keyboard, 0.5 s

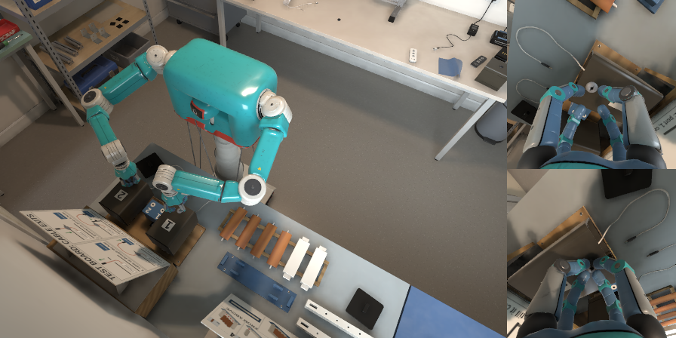R -494 1157 651, 0 100 -1, 94 -1 -34, 10, tips 0 -13 123, 13 0 123, 0 11 121, -13 0 123. L -278 1119 522, 1 100 0, 68 0 -73, 30, tips 0 22 123, 22 0 123, 0 -22 123, -22 0 123. Base. Camera 1337, 1 85 53, 100 -2 0

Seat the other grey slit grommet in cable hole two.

R> f4 z6 middle 0 4 3 L> z8 thumb 0 7 3 index 10 0 3 middle 0 -7 3 ring -10 0 3
